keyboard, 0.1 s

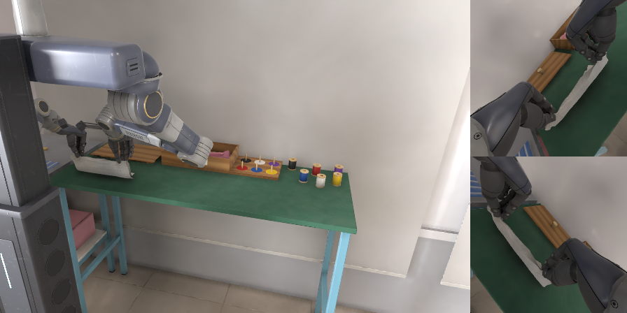R -420 541 1184, 0 100 6, -12 -6 99, 0, tips 13 40 124, 20 48 125, 4 49 125, -13 47 122, -28 49 109. L -582 540 1222, 2 100 5, -55 6 -84, 0, tips 14 -37 126, 20 -50 125, 4 -47 126, -13 -47 122, -28 -49 109. Base. Camera 631, 1 40 92, 100 -4 0

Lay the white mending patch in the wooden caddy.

R> d4 r9 w3 L> d4 r10 w4 i1
